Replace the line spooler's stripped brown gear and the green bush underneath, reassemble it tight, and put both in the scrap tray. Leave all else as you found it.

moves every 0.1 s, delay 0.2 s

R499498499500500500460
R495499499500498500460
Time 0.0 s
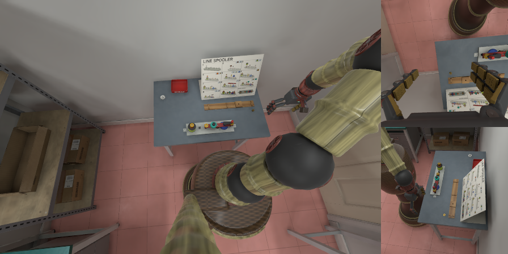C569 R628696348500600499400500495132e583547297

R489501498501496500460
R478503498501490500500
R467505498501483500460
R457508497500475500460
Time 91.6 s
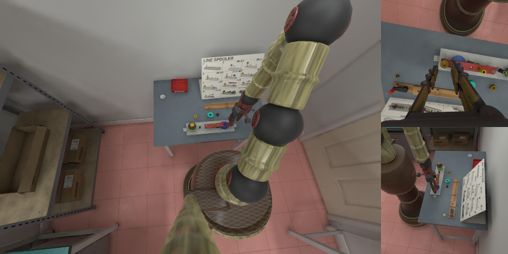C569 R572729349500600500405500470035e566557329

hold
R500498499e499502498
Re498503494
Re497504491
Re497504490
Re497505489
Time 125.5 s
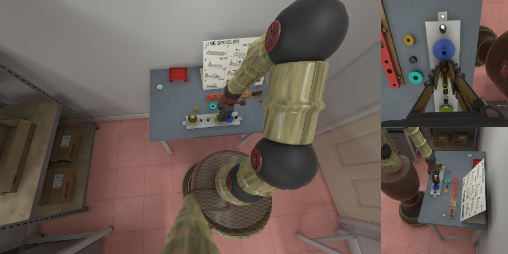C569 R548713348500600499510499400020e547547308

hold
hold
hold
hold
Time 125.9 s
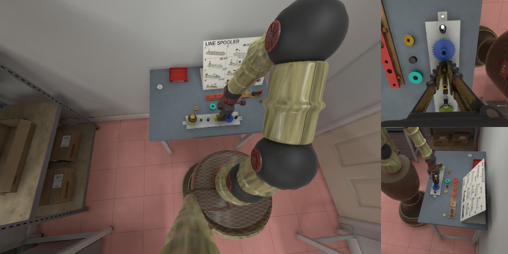C569 R548713348500600499510499400016e547547308

hold
R501492499
R501484499
R501473499
R500466499
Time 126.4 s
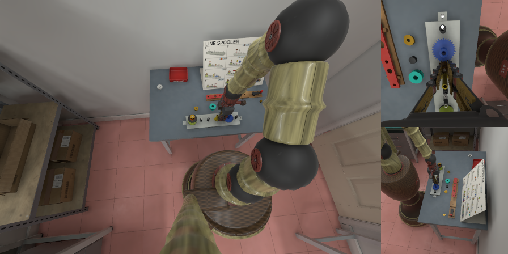C569 R548712348500600499510499400016e547546307

R495466501
R488472503
R478482507
R470491510
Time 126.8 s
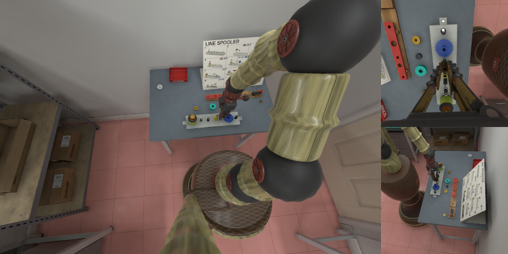C569 R547700348500600500510500400016e546539297

R461497513
R453499515
R449499516
R448499516
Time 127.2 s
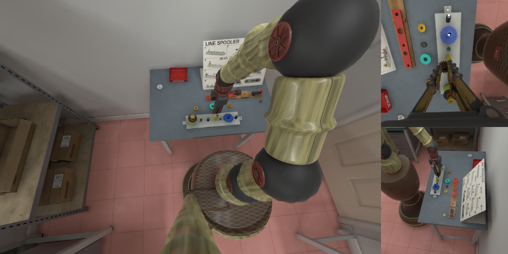C569 R534695353501600499510499400016e541538296

R450499516
R453499515
R459500514
R466503511
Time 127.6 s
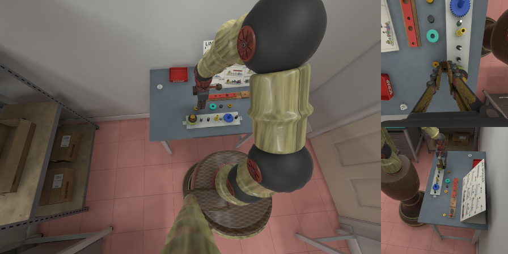C569 R513695360501600499510499400016e531541301

R475511508
R483520506
R492530502
R498534500
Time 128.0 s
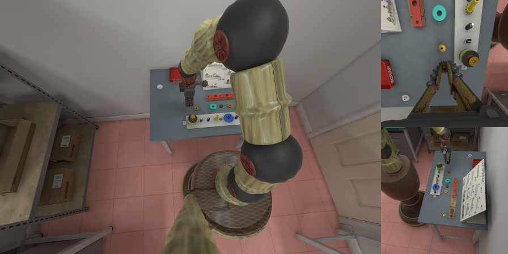C569 R498698365501600499510499400016e523546306

R501532499
R502526499
R502519498
R501511499
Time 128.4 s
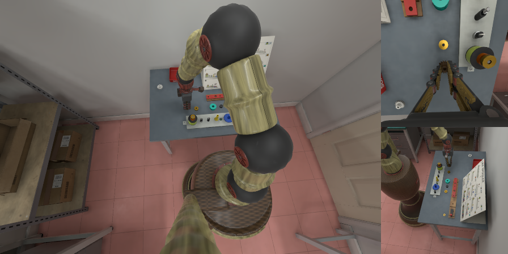C569 R495711366500600499510499401016e518554314

R501504499
R501500499500500500514
hold
hold
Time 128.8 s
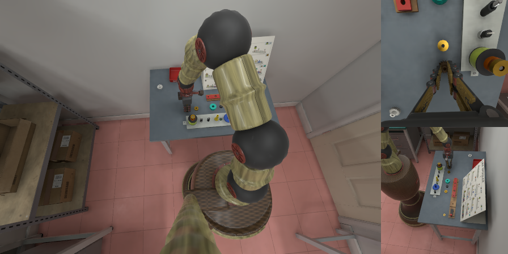C569 R495718366500600500510500400016e517558317

hold
hold
hold
hold
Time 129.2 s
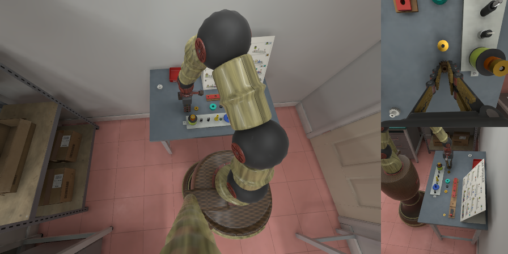C569 R495718366500600499510499400020e517558317

hold
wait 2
R501492499
R501484499
R501473499500499501500
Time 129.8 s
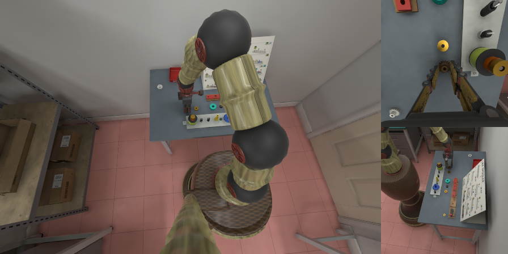C569 R495718366500600499510499400030e517558317

R502466499500498500500
R504464498500498500500
R507468497500498500500
R516476494500497500500
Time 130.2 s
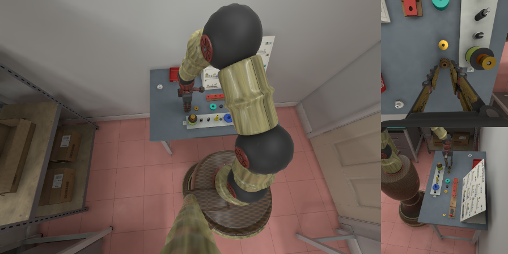C569 R495708366500600500511500401030e520552311

R525485491500497500500
R534492488500497500500
R541496485500496500500
R547498482499495499500
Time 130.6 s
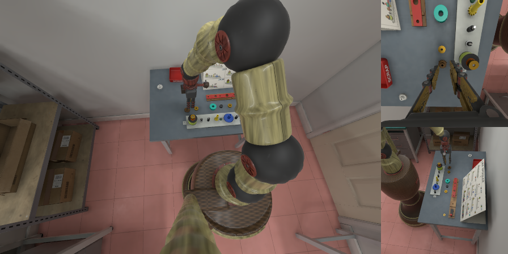C569 R502698364500600500515500401030e526545304

R550499481500495499500
R551499481500496499500
R550498481500496499500
R545498483500496499500
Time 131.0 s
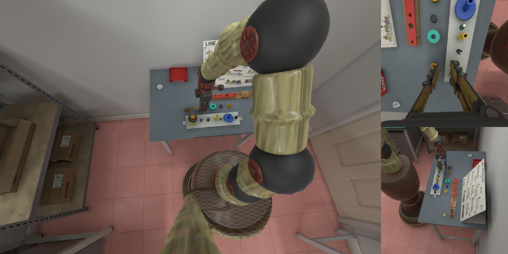C569 R520697357499600500522500402030e535541299

R539500486500497499500
R532506489500498499500
R525513491499498499500
R515519494
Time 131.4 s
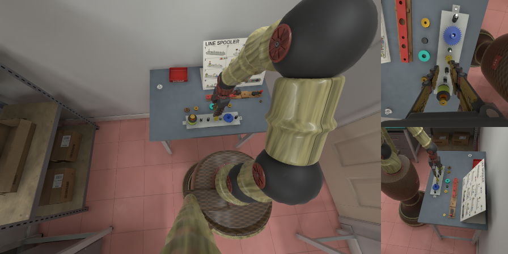C569 R539697350499600500527500404030e543539295

R507522497500499499500
R503517498
R501510499
R500504499
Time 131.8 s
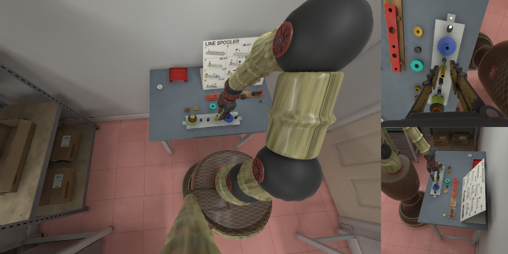C569 R546705347499600499529499404030e546543301

hold
hold
hold
R501500499
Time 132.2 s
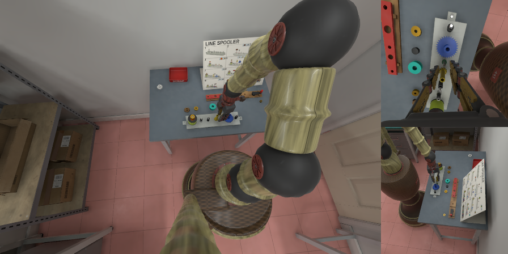C569 R546708347500600499529500404030e546544303

R501502500
R501504500
R501505500
R501504499
R501504499
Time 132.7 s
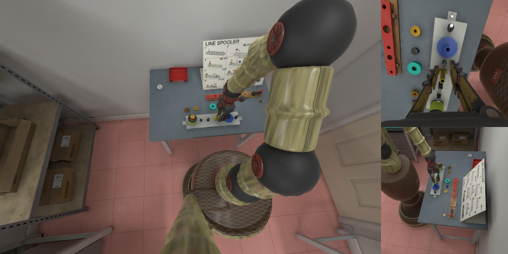C569 R546710347500600499529499404030e546545304

R501504499
R501504499
R501503499
R501502499
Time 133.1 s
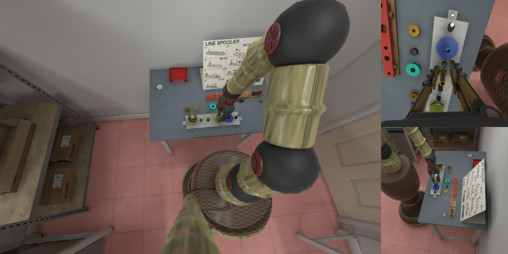C569 R546712347500600499529500404030e546547306

R500502499
R500501499
R501502499
R501503499
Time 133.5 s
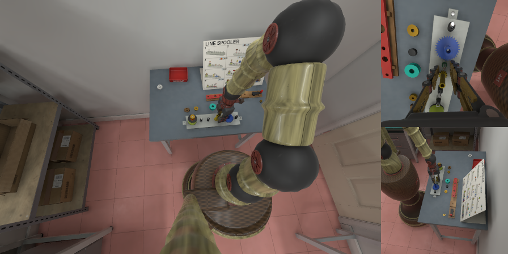C569 R546714347500600499529499404030e546548308

R501504499
R501504499
R501503499
R500501499
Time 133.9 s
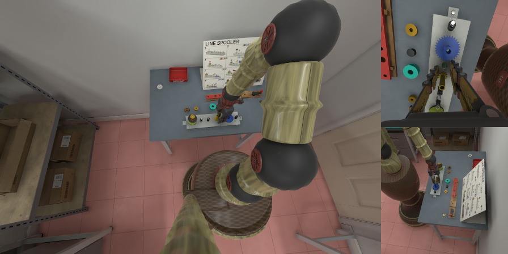C569 R546716347500600499529500404030e546549309

hold
R501499499
hold
hold
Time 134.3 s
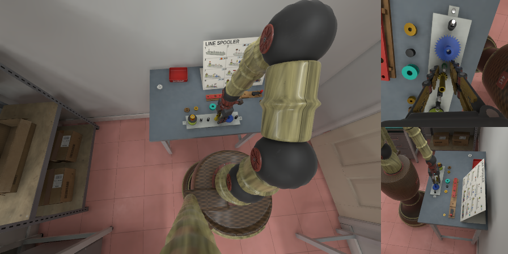C569 R546717347500600499529500404030e546550310

hold
R500499499500500500479
hold
hold
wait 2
